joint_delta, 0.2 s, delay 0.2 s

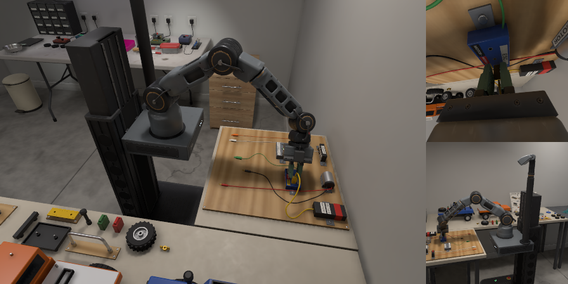R joints 8 48 83 -37 50 106, 592 -168 50, 2 -47 -88, 100 1 1, 15. Torso joints 473. Base. Camera 428 -839 707, -15 76 -63, 98 19 -1

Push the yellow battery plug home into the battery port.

R500520495493490511485 B500500500
